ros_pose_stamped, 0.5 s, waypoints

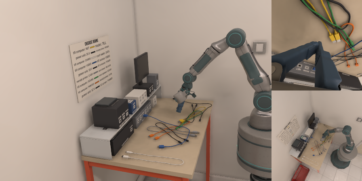R 560 41 881, 30 9 -95, -28 96 0, 0. Base. Camera 8 1621 1594, 46 -83 -31, -88 -46 -8
pose: {position: {x: 0.5600, y: 0.0408, z: 0.8814}, orientation: {x: -0.138, y: 0.978, z: 0.024, w: 0.156}}
gripper: {position: 0.0000}
base: {forward: 0.0000, left: 0.0000, turn_left: 0.000}

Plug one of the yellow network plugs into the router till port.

pose: {position: {x: 0.5413, y: 0.0498, z: 0.8855}, orientation: {x: -0.332, y: 0.914, z: 0.080, w: 0.217}}
base: {forward: 0.0000, left: -0.0004, turn_left: 0.000}
